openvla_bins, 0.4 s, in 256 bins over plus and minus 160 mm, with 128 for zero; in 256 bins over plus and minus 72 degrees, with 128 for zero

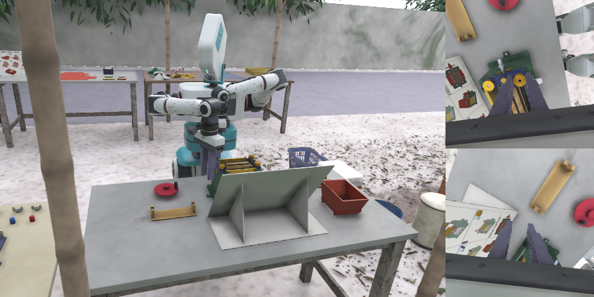R -59 98 1219, -6 93 37, -64 -32 70, 32. L -24 19 1427, -5 92 38, -13 -38 91, 25. Base. Camera 748, 5 -93 -37

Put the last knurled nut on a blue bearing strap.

128 128 128 128 128 128 62 127 132 129 128 128 128 1 128 128 128
